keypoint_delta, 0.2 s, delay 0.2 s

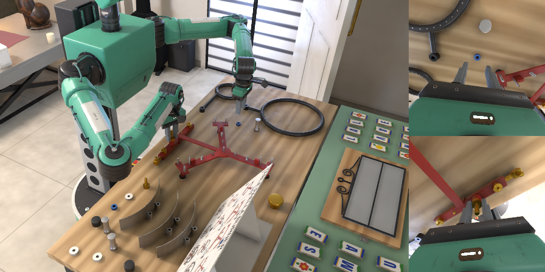R -105 942 1184, -1 100 -1, -78 -1 -63, 22. L 186 917 1362, 0 100 0, -47 0 -88, 42. Base. Camera 1006, 2 62 78, 100 -3 0

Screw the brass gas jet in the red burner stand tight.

R500500501501499484504500514 L500500500
